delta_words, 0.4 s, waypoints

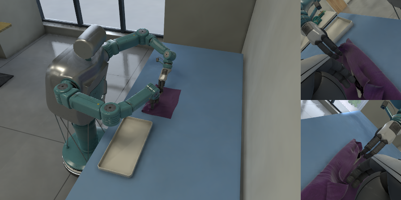R 27 1025 1139, 0 100 0, 31 0 95, 44, tips 15 17 124, 21 76 125, 4 76 125. L 84 1023 1315, 0 100 0, 31 0 95, 44, tips 15 -17 124, 21 -76 125, 4 -76 125. Base. Camera 1060, 0 66 76, 100 0 0

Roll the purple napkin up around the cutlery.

R right 108 up 12 near 53 tipnear 3 tipright 11 open 1t500499500i500500500m500500500 L right 115 up 11 near 21 tipnear 3 tipright 11 open 1t500500500i500500500m500500500 B500500500
